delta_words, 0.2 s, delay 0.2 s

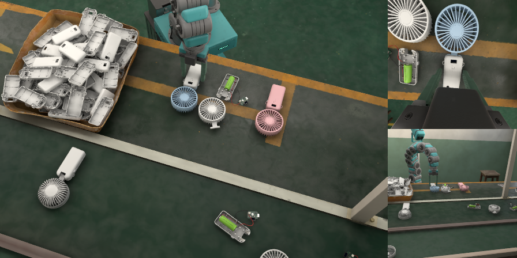R -9 1145 784, -2 100 -5, -95 0 31, 52. Camera 1922, -1 89 46, 100 1 0

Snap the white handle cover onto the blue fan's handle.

R up 3
